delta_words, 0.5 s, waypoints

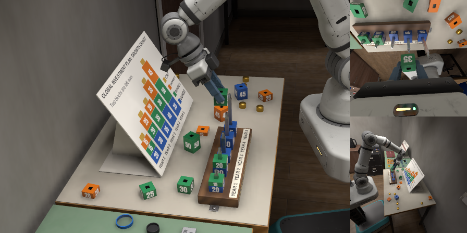R 69 652 1114, 49 87 -8, 18 -1 98, 36. Base. Camera 861, -5 54 84, 100 8 0

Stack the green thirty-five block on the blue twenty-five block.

R left 1 down 49 near 59 cw 4 close 35 B500500500
